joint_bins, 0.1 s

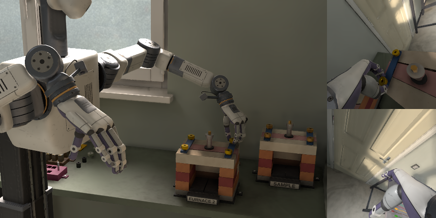R joints 99 89 -65 125 -92 88 -145, 420 -381 491, 0 0 -100, 100 0 0, 96, tips 15 -12 123, 21 106 124, 4 106 125, -13 107 122, -28 104 102. L joints 62 93 -85 83 129 -43 -60, 442 580 206, 0 0 -100, -88 48 0, 20, tips 16 -29 124, 24 -65 125, 6 -64 125, -10 -42 56, -22 -42 51. Torso joints 819. Base. Camera 929 -1181 896, -39 87 -30, 91 41 0

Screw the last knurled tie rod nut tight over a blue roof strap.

128 128 128 128 128 128 128 255 128 128 128 128 128 128 128 128 128 128 128 128 128 128 128 130 115 132 106 131 94 90 14 128 128 128 128 128 128 128 128 128 128 128 128 128 128 128 128 128 128 128
